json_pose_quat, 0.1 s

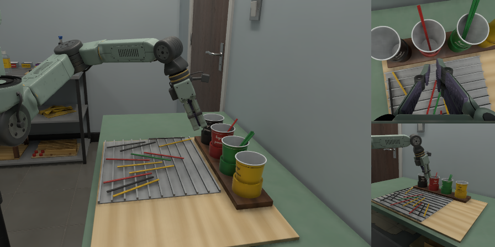R 763 94 144, 40 -10 -91, -17 -98 3, 13. Base. Camera 539 -736 455, 20 92 -35, 98 -20 4
{"arm": {"position": [0.763, 0.094, 0.144], "rotation": [0.034, 0.974, -0.080, 0.208], "gripper": 0.013}, "base": [0.000, 0.000, 0.000]}

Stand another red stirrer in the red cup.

{"arm": {"position": [0.746, 0.096, 0.123], "rotation": [0.039, 0.984, -0.113, 0.133]}}
